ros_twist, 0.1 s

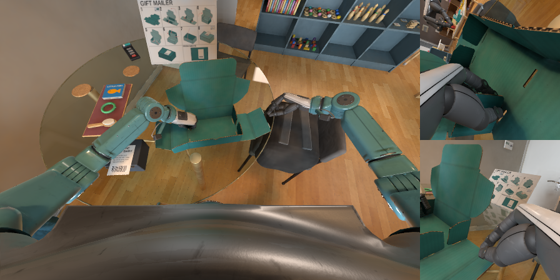R 521 -257 99, -8 62 -78, 82 48 30, 0, tips 15 42 124, 18 52 126, 7 44 73. L 509 95 20, 32 3 -95, -13 99 -1, 0, tips 19 -40 123, 25 -53 125, 3 -49 124. Base. Head 0 62. Camera 142 0 564, 47 0 -88, 0 -100 0

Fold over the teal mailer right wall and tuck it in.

right_twist: {linear: {x: 0.008, y: -0.093, z: -0.059}, angular: {x: 0.42, y: 0.38, z: -0.42}}
right_gripper: {position: 0.000}
right_thumb: {thumb_x: -0.011, thumb_y: -0.082, thumb_z: 0.036}
right_index: {index_x: -0.014, index_y: 0.080, index_z: 0.038}
right_middle: {middle_x: 0.000, middle_y: 0.001, middle_z: -0.013}
left_twist: {linear: {x: 0.000, y: 0.000, z: 0.000}, angular: {x: 0.00, y: 0.00, z: 0.00}}
left_gripper: {position: 0.000}
left_thumb: {thumb_x: 0.000, thumb_y: 0.000, thumb_z: 0.000}
left_index: {index_x: 0.000, index_y: 0.000, index_z: 0.000}
left_middle: {middle_x: 0.000, middle_y: 0.000, middle_z: 0.000}
cmd_vel: {linear: {x: 0.000, y: 0.000}, angular: {z: 0.00}}
head: {pan: 0.00, tilt: 0.00}
